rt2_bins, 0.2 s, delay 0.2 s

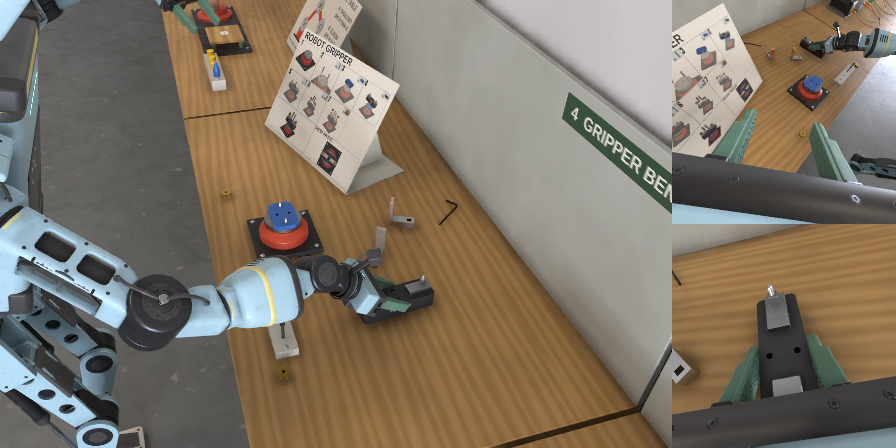R 723 -281 30, 82 7 -57, 9 -100 0, 50. L 467 393 370, 44 -69 -57, -84 -54 0, 60. Base. Camera 345 -1103 938, 23 75 -63, 96 -29 1

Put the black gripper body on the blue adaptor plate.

0 128 128 128 128 130 130 163 128 128 128 128 128 128 117 128 128 128
